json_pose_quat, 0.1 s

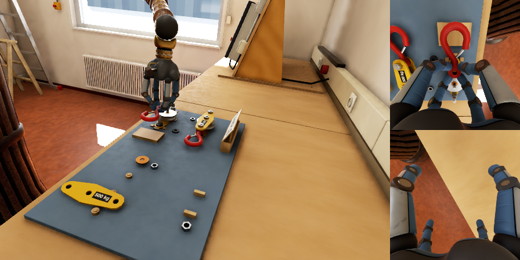R 353 -670 1252, 1 -1 -100, 17 -99 1, 195, tips 0 -110 179, 109 0 179, 0 109 179, -109 0 179. L 538 223 1058, -4 -12 -99, -81 -57 10, 24, tips 0 22 179, 23 0 179, 0 -22 178, -21 0 178. Base. Camera 771 -603 1416, -9 88 -47, 99 15 8
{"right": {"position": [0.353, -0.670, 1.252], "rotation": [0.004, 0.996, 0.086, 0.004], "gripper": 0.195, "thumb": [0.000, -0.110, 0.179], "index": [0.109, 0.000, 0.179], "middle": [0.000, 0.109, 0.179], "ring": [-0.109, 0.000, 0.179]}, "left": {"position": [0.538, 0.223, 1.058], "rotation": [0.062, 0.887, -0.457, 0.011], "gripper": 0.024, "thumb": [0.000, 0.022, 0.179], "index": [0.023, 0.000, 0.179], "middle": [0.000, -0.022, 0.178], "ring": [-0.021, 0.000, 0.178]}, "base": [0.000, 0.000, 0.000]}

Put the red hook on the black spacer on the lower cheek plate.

{"left": {"position": [0.538, 0.223, 1.055], "rotation": [0.067, 0.889, -0.453, 0.010], "gripper": 0.010, "thumb": [0.000, -0.002, 0.164], "index": [-0.006, -0.001, 0.159], "middle": [-0.001, 0.007, 0.161], "ring": [0.008, -0.001, 0.160]}, "base": [0.000, 0.000, -0.001]}
